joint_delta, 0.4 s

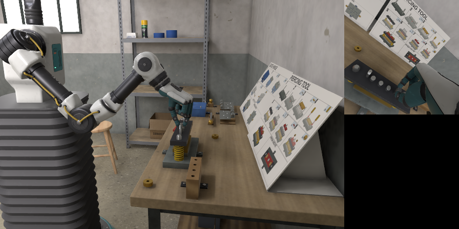R joints 40 5 98 0 -97 7, 589 -276 131, 2 0 -100, 99 -15 2, 1, tips 15 34 124, 16 56 126, 6 44 64, -10 41 58, -22 41 52. Torso joints 333. Base. Camera 572 -1125 411, -2 96 -28, 100 2 -1

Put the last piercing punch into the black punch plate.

R487501497501515501499t500508498i501492497m500500500r500500500l501499501 B500500500
